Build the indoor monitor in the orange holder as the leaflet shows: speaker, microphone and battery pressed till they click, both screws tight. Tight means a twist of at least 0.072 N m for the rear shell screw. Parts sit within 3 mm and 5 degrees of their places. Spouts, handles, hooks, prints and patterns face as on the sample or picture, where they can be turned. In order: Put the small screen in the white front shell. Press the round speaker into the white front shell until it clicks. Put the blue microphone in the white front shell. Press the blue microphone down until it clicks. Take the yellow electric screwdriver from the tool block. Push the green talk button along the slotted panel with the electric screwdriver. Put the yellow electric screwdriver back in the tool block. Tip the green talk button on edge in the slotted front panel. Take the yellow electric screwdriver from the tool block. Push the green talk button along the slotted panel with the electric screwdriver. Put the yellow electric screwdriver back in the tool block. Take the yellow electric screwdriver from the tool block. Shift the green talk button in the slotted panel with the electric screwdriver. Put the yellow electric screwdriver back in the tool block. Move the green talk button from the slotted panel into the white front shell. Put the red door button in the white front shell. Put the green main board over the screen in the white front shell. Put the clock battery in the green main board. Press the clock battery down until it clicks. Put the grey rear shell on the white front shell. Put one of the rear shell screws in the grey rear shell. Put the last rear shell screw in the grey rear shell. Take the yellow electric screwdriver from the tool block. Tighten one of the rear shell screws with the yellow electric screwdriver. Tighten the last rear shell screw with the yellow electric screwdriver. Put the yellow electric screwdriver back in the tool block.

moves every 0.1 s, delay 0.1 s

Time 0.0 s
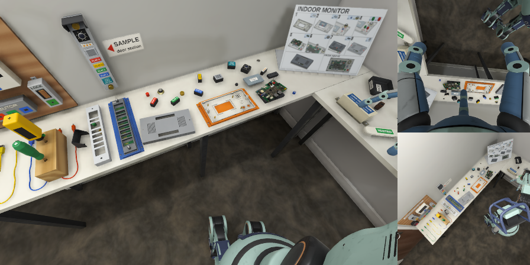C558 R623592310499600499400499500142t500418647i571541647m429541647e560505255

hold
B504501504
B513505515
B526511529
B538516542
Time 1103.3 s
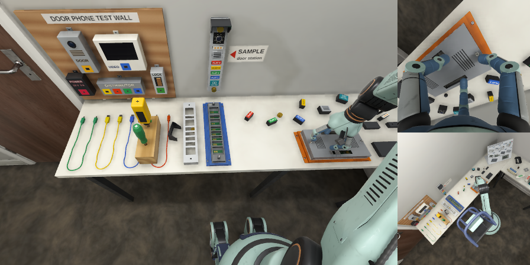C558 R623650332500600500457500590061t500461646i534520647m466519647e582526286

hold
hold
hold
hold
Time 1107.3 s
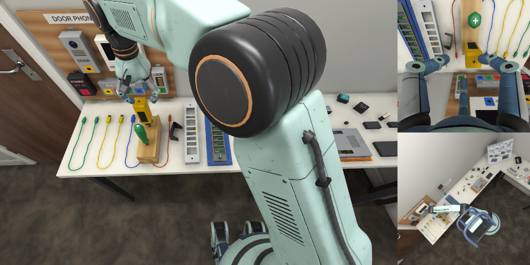C558 R452605350501600500412501548061t500461646i534520647m466519647e510532287

R494500501
hold
hold
R500500500
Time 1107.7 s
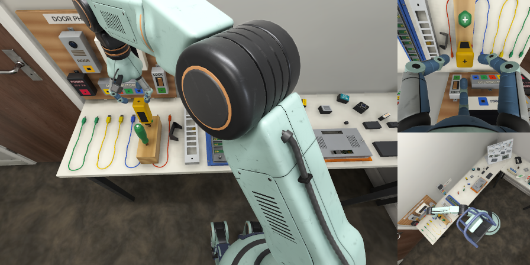C558 R449605350500600500412500548061t500461646i534520647m466519647e509533287

hold
R500500500500499500500
hold
hold
R499504499
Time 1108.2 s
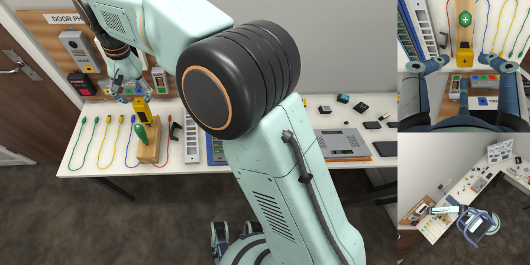C558 R449605350500600500412500548061t500461646i534520647m466519647e509533287

R499510498
R499518498
R499526499
R499531500
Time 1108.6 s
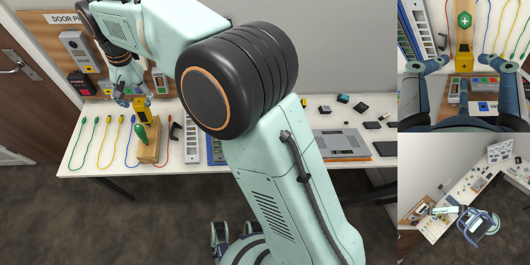C558 R449613349500600500412500548061t500461646i534520647m466519647e508534288

R499532500
R500530500
R500526500
R500517502
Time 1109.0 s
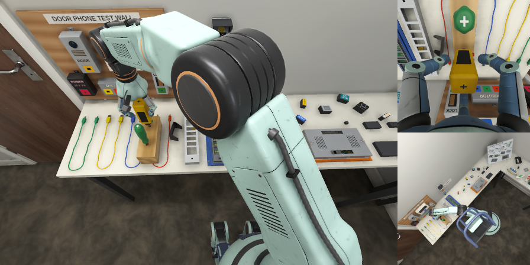C558 R449626349500600500412500548061t500461646i534520647m466519647e506537290

R500508504
hold
hold
R500500500t500505500i495497500m505497500
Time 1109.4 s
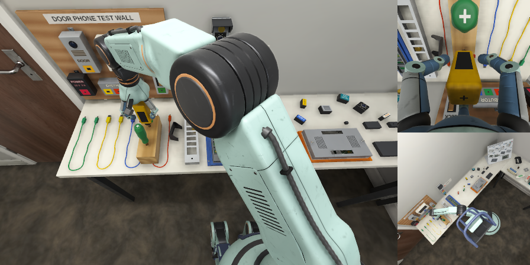C558 R449628350500600500412500548061t500461646i534520647m466519647e506538290

Rt500511500i490494500m511494500
Rt500511500i490494500m511494500
Rt500508500m507496500
Rt500509496i486491494m512493494
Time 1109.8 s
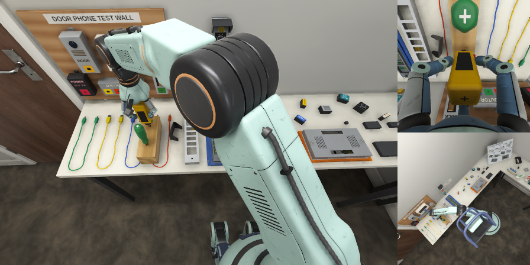C558 R449628350500600500412500548044t500470647i527517647m475514647e506538290

Rt500521490i472482483m525485484
Rt500529484i463477473m534480475
Ri464478475m532482477
Ri466478477m532483479
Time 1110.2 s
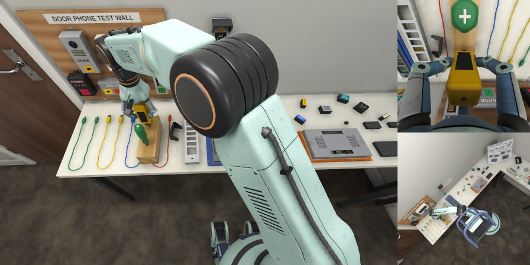C558 R449628350500600500412500548039t500471645i525516646m478512645e506538291

Rt500528486i466477477
Ri466476476
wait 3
R500498500
Ri467475476m532484479
hold
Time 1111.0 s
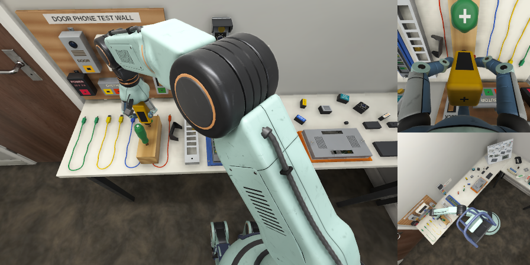C558 R449628350500600500412500548039t500472645i525516646m478512645e506538290

hold
R501495500
R501488500
R500478500
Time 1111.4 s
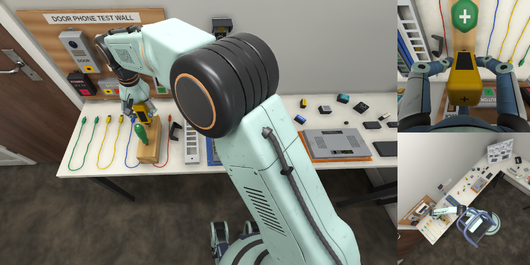C559 R449626350500600500412500548039t500472645i525516646m478513645e507537290

R500468500
R501461499
R504458499500501500500
R517464498500502500500i467474476m531484480
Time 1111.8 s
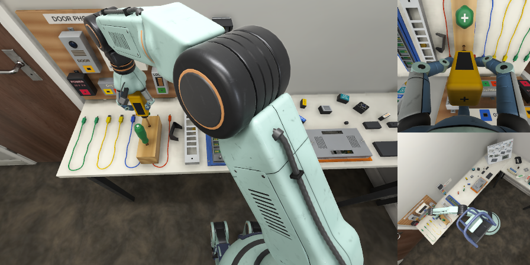C558 R449612350500600500412500548039t500471645i525516646m478513645e509533287

R532472497500503500500
R544485497500504500500
R551494496500504500500
R552499496500504500500
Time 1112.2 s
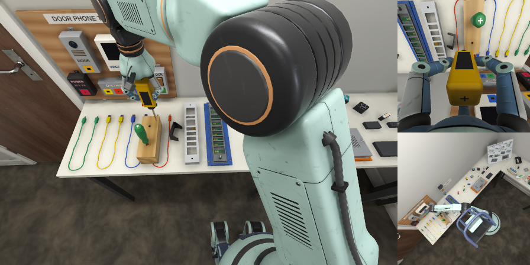C558 R464603349499600500415499552039t500471645i526515646m479513645e521522282

R552500495500505499500
R552500495500505499500
R552499496499505500500
R553499496499505500500
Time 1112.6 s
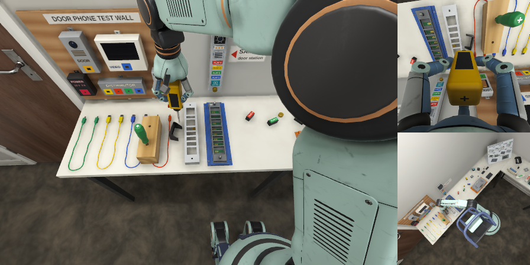C558 R487603347499600500419499558039t500471645i526515646m479513645e533514275

R552499496500505499500i466474475m529483481
R552499495500505499500
R552499495500504499500
R552500496500504499500
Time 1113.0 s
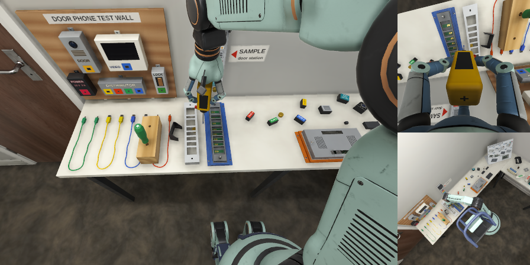C558 R510603344499600500423499564039t500471645i526515646m479513645e542510268

R552500496500505499500
R551499495500505499500
R551499496500505499500t500529485m529484482
R551499496500504499500
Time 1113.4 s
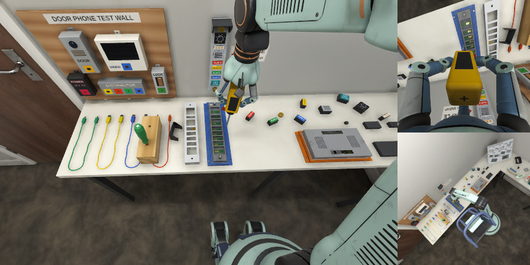C558 R532603342499600500428499569039t500471645i526515646m479513645e548507262

R553500496499504499500
R552499496499505499500
R552499495500505499500
R552499495500505499500i466474474m528484483
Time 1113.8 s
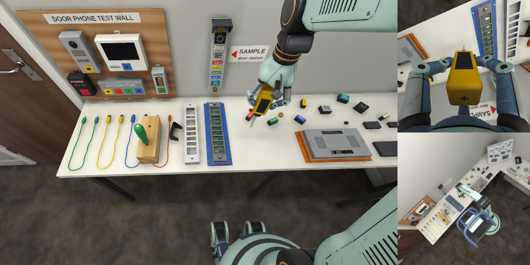C558 R552603340499600500432500573039t500471645i526515646m479513645e551506260

R553500495500505499500
R552500496500505499500
R552500496500504499500
R552499496500504499500
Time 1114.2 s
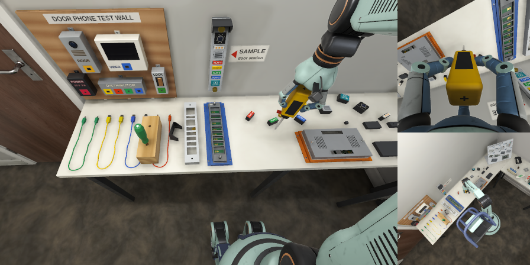C558 R578603338499600500438499579039t500471645i526515646m479513645e555507261

R552499496500505499500
R552500496499505500500
R552501496500505499500m527484484
R549507496500504499500
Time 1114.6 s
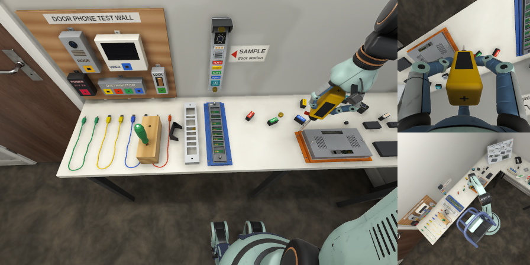C558 R601603335499600500444499583039t500471645i526515646m479513645e562509265

R542514496500504499500
R528523498
R512528500
R502523500
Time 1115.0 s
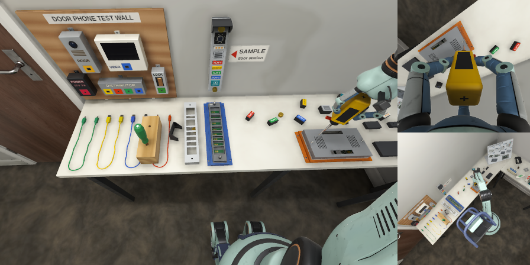C558 R616610334499600500448500585040t500471645i526515646m479513645e569513271

R499514500t501530484i465473473m526485484
R500506500
R500501500
Rt501529485i466474474m526485485
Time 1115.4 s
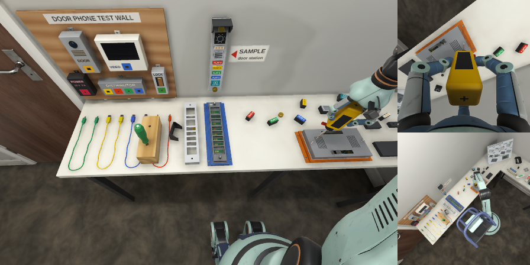C558 R616616334500600500448500585040t500471645i526515646m479513645e570513272

hold
hold
R499503499t501530484i465473473
R498507498
R498509498
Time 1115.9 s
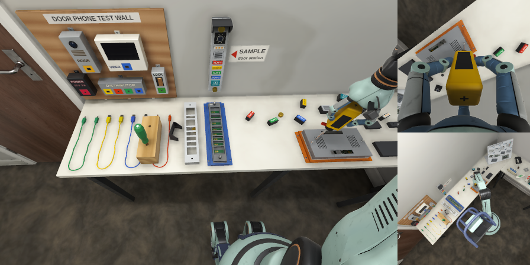C558 R616616334500600500448500585040t500471645i526515646m479513645e569513272

R499508499i466473474m525485486
R500507500
R500506500
R500506499t501529485i467474475
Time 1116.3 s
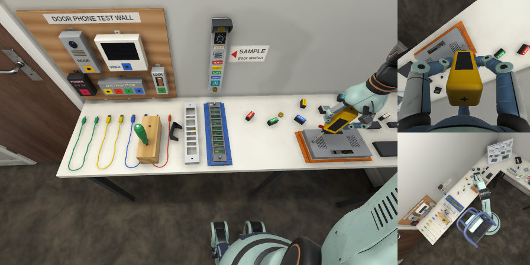C558 R616620333500600500448500585040t500471645i526515646m479513645e570514273

hold
hold
hold
hold
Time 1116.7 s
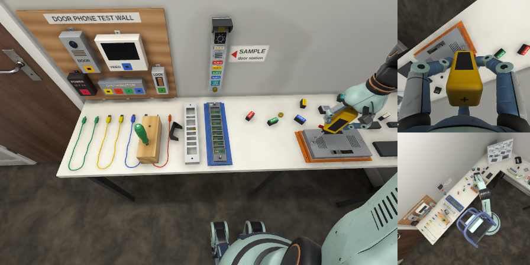C558 R616620333500600500448500585040t500471645i526515645m479513645e570514273

hold
R500505500
Ri467473475m524485487
hold
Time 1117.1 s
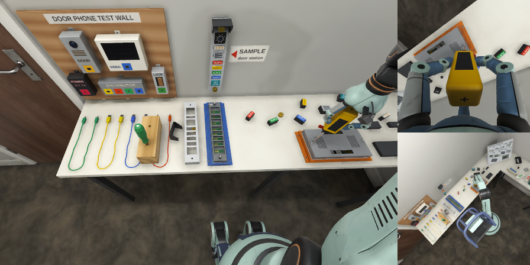C558 R616620333500600500448500585040t500471645i526515645m479513645e570514273

hold
hold
hold
hold
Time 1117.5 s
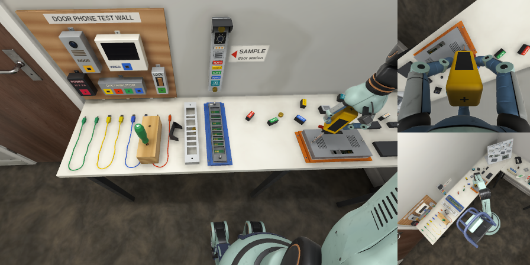C558 R616620333500600500448500585040t500471645i526515645m479513645e570514273

hold
hold
Rt501529485m523486487
hold
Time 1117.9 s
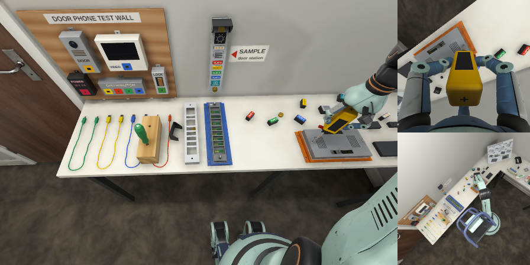C558 R616620333500600500448500585040t500471645i526515645m479513645e570514273

hold
hold
hold
Rt501529485m522486488
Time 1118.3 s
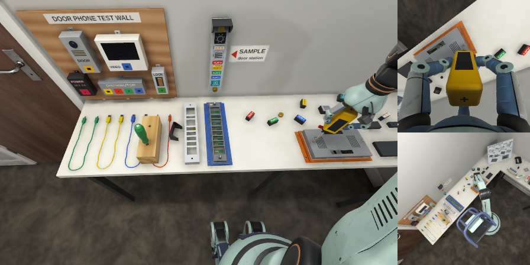C558 R616620333500600500448500585040t500471645i526515645m479513645e570514273

R500504500
hold
hold
hold
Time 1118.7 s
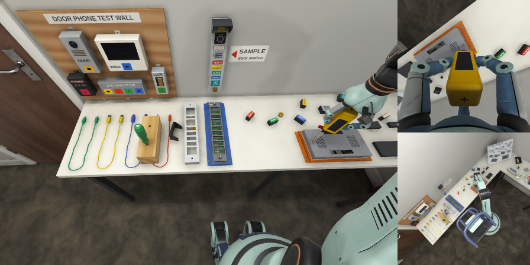C558 R616620333500600500448500585040t500471645i526515645m479513645e570514273

hold
hold
hold
hold
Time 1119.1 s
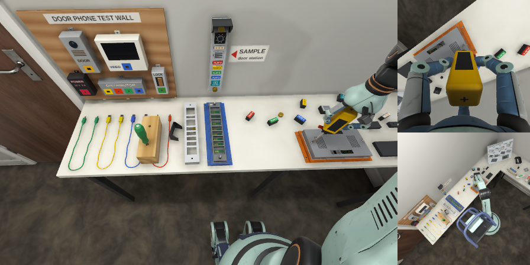C558 R616620333500600500448500585040t500471645i526515645m479513645e570514273

R500504500t501529485i467473474m521486489
hold
hold
hold
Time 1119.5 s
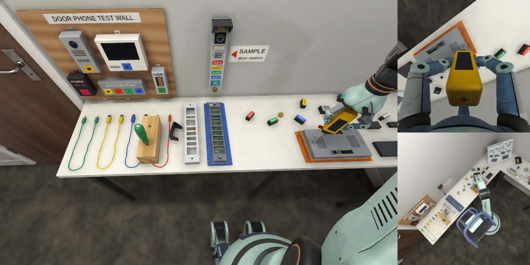C558 R616620333500600500448500585040t500471645i526515645m478512645e570514273

hold
hold
hold
hold
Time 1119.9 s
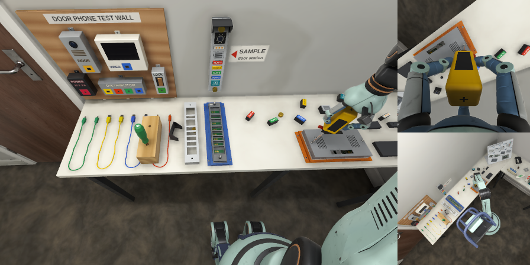C558 R616621333500600500448500585040t500471645i526515645m478512645e570514273

Rt501529485m521487490
R500504499
hold
hold
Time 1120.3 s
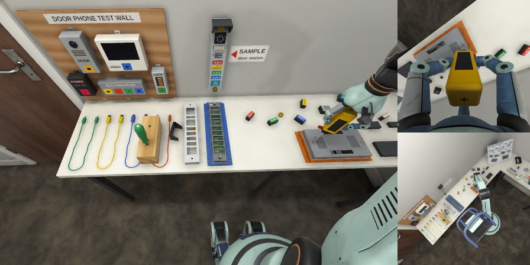C558 R616621333500600500448500585040t500471645i527514645m479513645e570514273

hold
Rt501529485m517484490
Rt501528486i463476475m514482491
Rt501528485i461478474m512480491
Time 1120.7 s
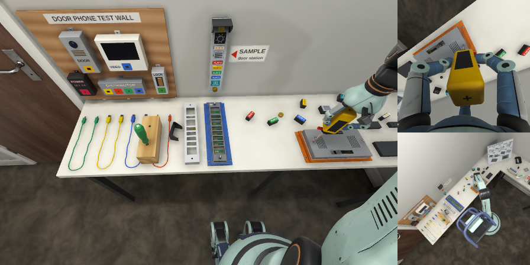C558 R616621333500600500447500585040t500472644i532511645m485517644e570514273

Rt502528486i459480475m510479492
Rt502527486i457481474m507476492
Rt502527486i456482474m506475492
Rt502527486m506474491
Rt502527486i456483474
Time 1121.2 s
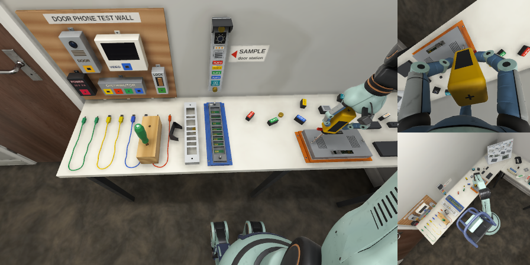C558 R616621334500600500446500584040t500473644i534510645m487518644e570514273

Rt502527487m506473491
Rt502527487i455483473
Rt502527486i454483472m507472490
Rt502527486i453483470m507472490
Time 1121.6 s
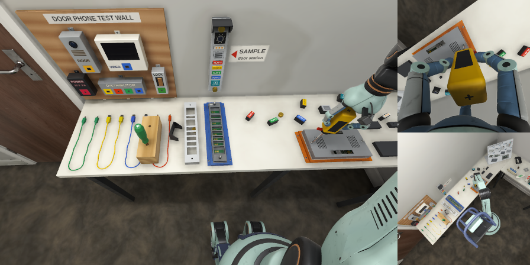C558 R616621333500600500446500584040t500472644i533511645m486516644e570514273

Rt502527486
Rt502527486i454484471m507471489
Rt502527486
Rt502527487i453484471m507470489
Rt502527487i453485471
Rt502528486m507469488
Rt502528486
R500503500t502528487i453486471
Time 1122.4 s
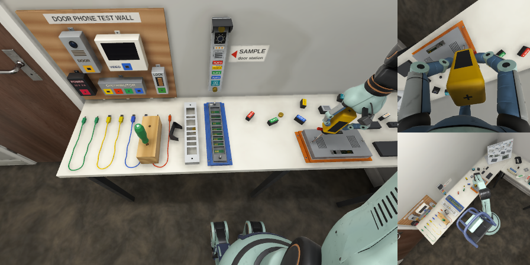C558 R616621333500600500445500584040t500472644i532511645m485515644e570514273

R500502500499499501500t502528486
R500500500499494501500t502528486m508469487
R501499500500490500500t502528486m510469487
R501498500500488500500t502528486
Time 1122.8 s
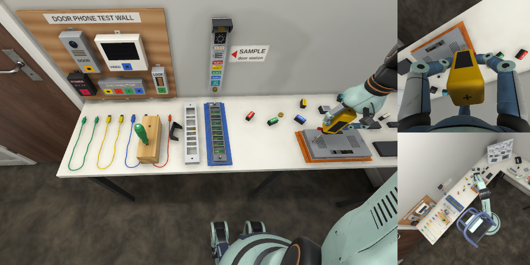C558 R615621333500600500438500578039t500471644i529514645m481513645e570514273

R501498500500486500500t502528486m514472486
R501499500500485500500t502528486i460482472
R501499500499485500500t502528486m519476486
R501499500499485500500t502529485i465478474m522479486
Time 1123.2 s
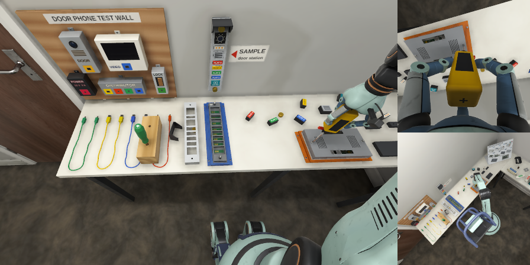C558 R615620333500600500421500561040t500471645i520518644m473508646e570514273

R501499500499485500500t502530484i468476474m525482486
R501498499499486501500t501531484i471475475m528485486
R500495499500490501500t501530484i474473476m530488486
R500493500500494500500t501531484i476471476m532491486
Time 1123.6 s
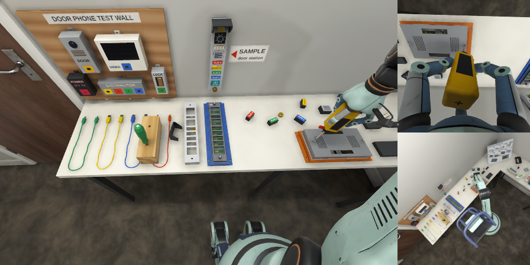C559 R616620333500600500409500542041t500472644i513521642m468503646e570514273

Rt501531484i478469477m534492485
hold
R500499500t501530484i478467476m534493485
Rt501530485i478466476m534494485
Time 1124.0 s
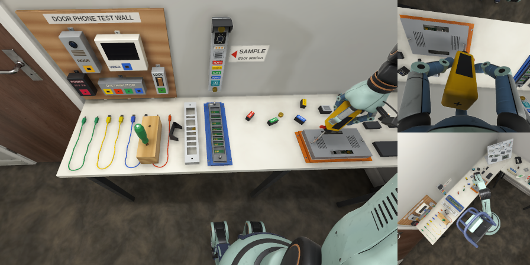C559 R616619333500600500408500539040t500472644i514521643m469505646e570514273

hold
Rt501529485i478466476m533493485
R500500500
hold
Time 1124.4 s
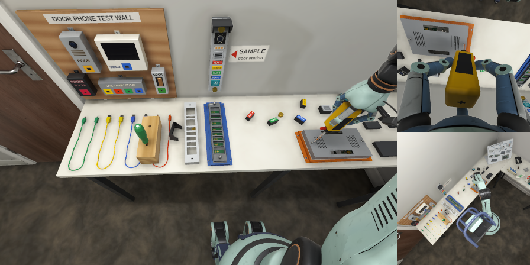C558 R616618333500600500408500539039t500471645i521517644m475510646e570514273

Rt500528486i472468475m527490486
R500501500
Ri469470475m524488487
hold
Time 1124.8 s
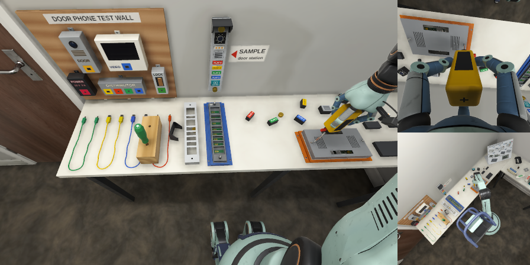C558 R616619333500600500408500539039t500471645i527514645m480512645e570514273

Rm521487488
hold
R500497500
R502492500
R510488500500501500500
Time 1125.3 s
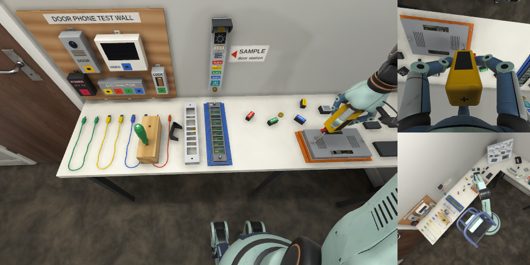C558 R616618333500600500408500539039t500471645i527514645m479512645e570514272

R522488500500502500500
R536492501500503500500
R547496502500504500500
R552499503500505500500
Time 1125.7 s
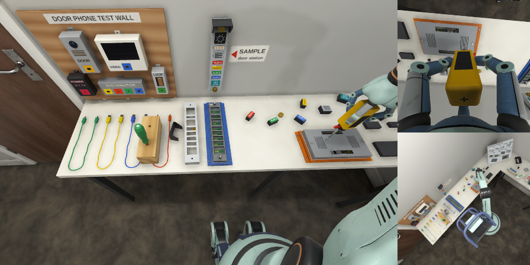C558 R631614334500600500410500543039t500471645i527514645m479512645e577517275

R554499502501505500500
R555499502501505499500
R553500502500505499500
R549501502500505499500t501529486i468472475m520488489
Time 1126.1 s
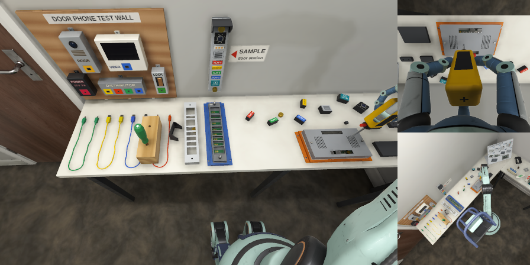C558 R654614335499600500413499550039t500471645i527514645m479512645e591527280

R542503502501504499500
R530505502501503499500
R517508501
R507507500500501499500
